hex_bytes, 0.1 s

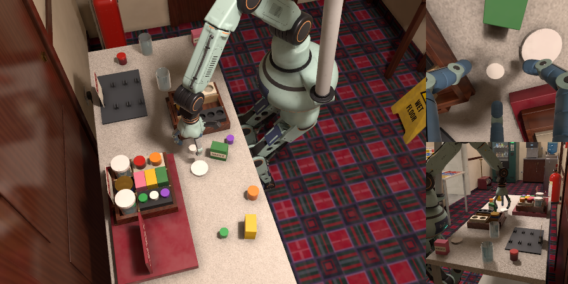R -78 1194 789, 0 100 0, -56 0 -83, 74, tips 0 -45 146, 39 23 147, -39 23 147. Base. Camera 1260, 0 83 55, 100 0 0

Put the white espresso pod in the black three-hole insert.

7FF7FD80C800800800799800800800800800800800800800800800800
